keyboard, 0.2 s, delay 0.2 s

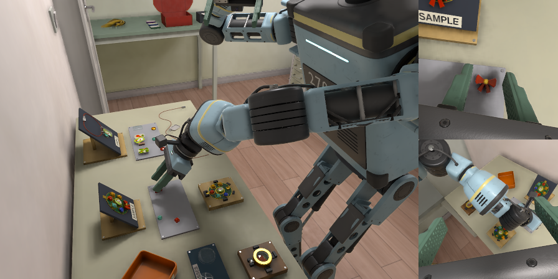R 52 176 785, -21 53 -82, -97 2 26, 110. L -151 590 648, -63 76 -15, -23 -1 97, 39. Camera 1429, 0 56 83, 100 0 0

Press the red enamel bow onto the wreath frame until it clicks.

L> a1 f3
